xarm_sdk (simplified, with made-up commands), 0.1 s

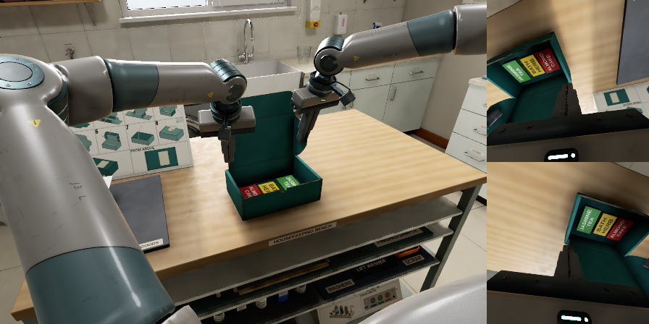R 720 -133 162, 33 7 -94, -20 98 0, 2. L 690 102 154, 42 -5 -91, 13 99 0, 2. Base. Camera 17 220 539, 84 -20 -51, -26 -97 -5
right.set_servo_cartesian([719.8, -132.8, 161.7, 180.0, 19.7, -168.6])
right.set_gripper_position(14)
left.set_servo_cartesian([689.6, 102.0, 153.6, -179.9, 25.1, 172.8])
left.set_gripper_position(14)
base.move(0.0, 0.0, 0.0)

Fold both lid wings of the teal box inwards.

right.set_servo_cartesian([715.8, -122.8, 158.4, 180.5, 21.7, -183.2])
right.set_gripper_position(3)
left.set_servo_cartesian([686.6, 92.6, 149.8, -180.0, 26.5, 183.0])
left.set_gripper_position(3)
base.move(0.0, -0.1, 0.0)
